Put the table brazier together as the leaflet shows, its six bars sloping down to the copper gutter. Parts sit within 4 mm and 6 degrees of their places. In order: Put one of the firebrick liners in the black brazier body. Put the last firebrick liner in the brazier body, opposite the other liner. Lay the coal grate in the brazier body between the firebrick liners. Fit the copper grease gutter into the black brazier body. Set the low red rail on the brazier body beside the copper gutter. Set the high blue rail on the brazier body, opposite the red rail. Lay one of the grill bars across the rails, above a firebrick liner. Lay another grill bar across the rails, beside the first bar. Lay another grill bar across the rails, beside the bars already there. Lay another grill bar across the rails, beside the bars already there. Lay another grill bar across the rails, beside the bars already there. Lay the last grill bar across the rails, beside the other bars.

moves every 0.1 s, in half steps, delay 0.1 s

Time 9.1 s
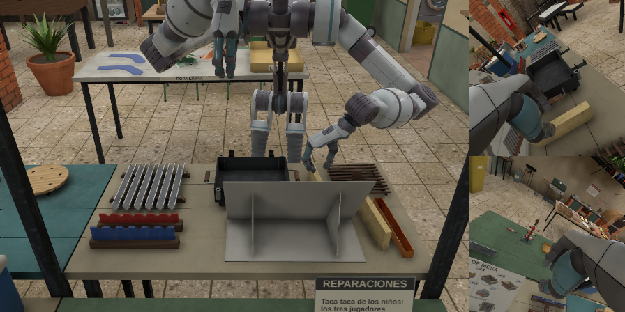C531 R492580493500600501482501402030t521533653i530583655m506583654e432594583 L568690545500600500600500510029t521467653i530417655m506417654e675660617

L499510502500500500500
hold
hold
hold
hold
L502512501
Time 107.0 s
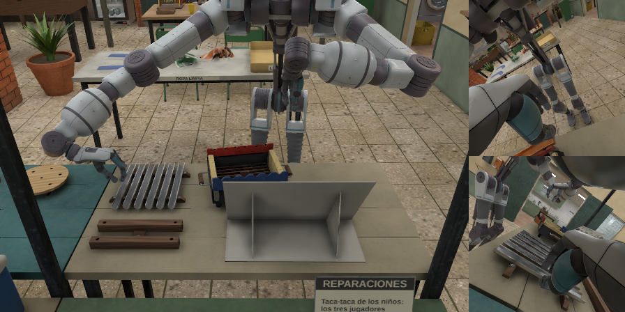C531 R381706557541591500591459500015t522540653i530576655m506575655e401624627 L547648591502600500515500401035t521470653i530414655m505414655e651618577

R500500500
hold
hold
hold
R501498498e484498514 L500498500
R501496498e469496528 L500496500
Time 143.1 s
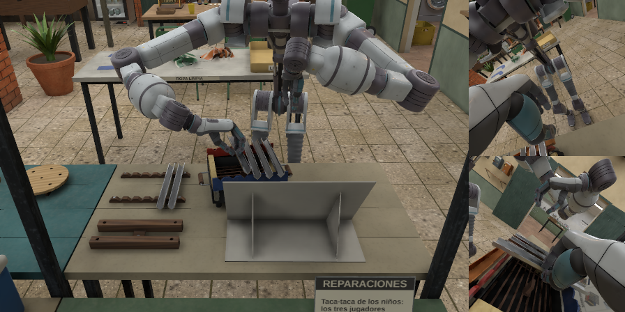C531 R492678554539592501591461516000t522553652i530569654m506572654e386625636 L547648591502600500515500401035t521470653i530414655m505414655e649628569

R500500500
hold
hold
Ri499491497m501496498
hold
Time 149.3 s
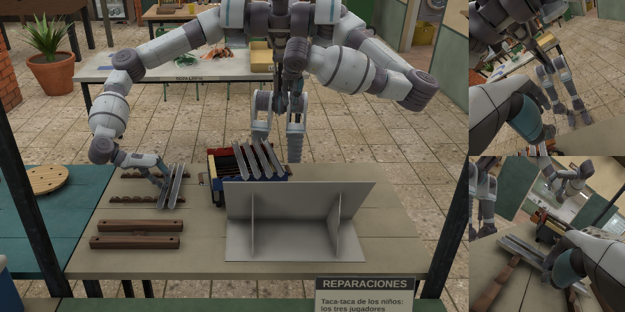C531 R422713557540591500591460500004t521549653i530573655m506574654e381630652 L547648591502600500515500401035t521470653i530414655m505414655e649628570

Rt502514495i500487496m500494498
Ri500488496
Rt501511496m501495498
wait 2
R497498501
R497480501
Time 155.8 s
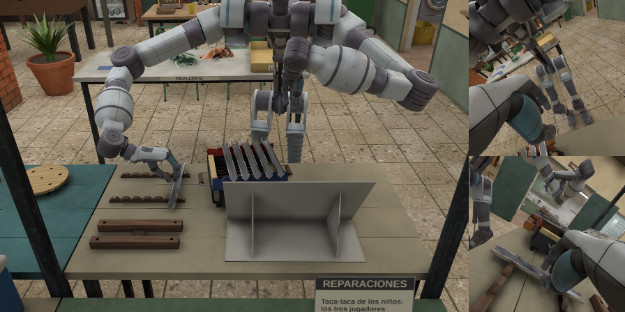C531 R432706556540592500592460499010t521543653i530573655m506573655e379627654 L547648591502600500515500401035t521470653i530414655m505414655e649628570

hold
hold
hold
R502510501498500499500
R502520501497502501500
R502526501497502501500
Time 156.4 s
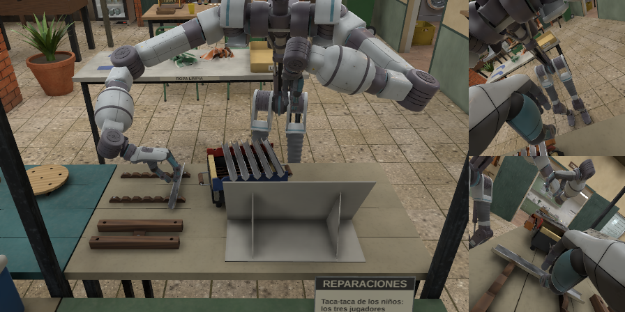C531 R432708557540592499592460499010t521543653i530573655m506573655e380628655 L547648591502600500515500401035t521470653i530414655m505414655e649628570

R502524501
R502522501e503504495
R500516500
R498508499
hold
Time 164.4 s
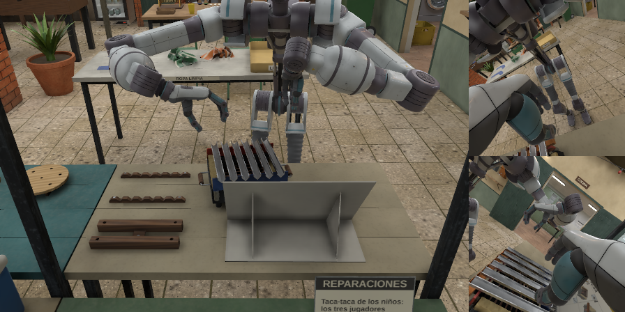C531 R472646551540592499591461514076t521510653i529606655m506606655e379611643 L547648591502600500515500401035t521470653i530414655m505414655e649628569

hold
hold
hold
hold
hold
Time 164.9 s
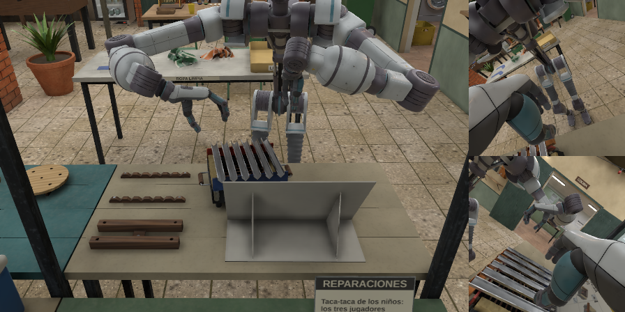C531 R472646551540592499591461514079t521508653i530608655m506608655e379611643 L547648591502600500515500401035t521470653i530414655m505414655e649628569

hold
hold
hold
hold
hold
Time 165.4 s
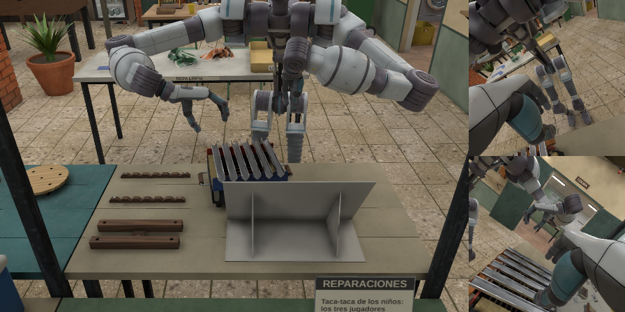C531 R472646551540592499591461514079t521508653i530608655m506608655e379611643 L547648591502600500515500401035t521470653i530414655m505414655e649628569

done
